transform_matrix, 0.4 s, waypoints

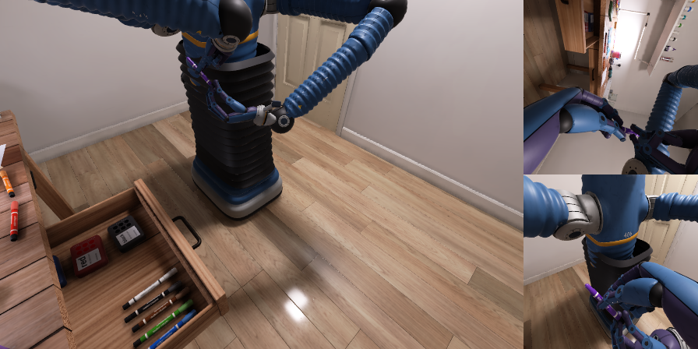R 332 -299 315, -56 -38 -74, -52 85 -4, 0, tips 16 36 144, 15 55 142, 6 37 67, -9 36 57. L 366 -279 265, -67 -27 69, 13 87 47, 6, tips 14 -29 144, 23 -50 142, 6 -50 142, -10 -45 138. Camera 1012 -649 583, -55 48 -68, 66 76 0
right matrix: -0.641 -0.523 -0.562 0.332 -0.363 0.852 -0.378 -0.299 0.676 -0.038 -0.736 0.315; gripper: 0.000; thumb: 0.016 0.036 0.144; index: 0.015 0.055 0.142; middle: 0.006 0.037 0.067; ring: -0.009 0.036 0.057
left matrix: 0.727 0.132 -0.674 0.366 -0.409 0.871 -0.271 -0.279 0.551 0.473 0.687 0.265; gripper: 0.006; thumb: 0.014 -0.029 0.144; index: 0.023 -0.050 0.142; middle: 0.006 -0.050 0.142; ring: -0.010 -0.045 0.138

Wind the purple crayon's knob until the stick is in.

right matrix: -0.642 -0.523 -0.561 0.331 -0.363 0.852 -0.377 -0.299 0.675 -0.038 -0.737 0.315; thumb: 0.015 0.049 0.143; index: 0.016 0.042 0.137; middle: 0.006 0.037 0.066; ring: -0.009 0.035 0.057
left matrix: 0.725 0.126 -0.677 0.366 -0.405 0.873 -0.271 -0.279 0.557 0.471 0.684 0.265; gripper: 0.005
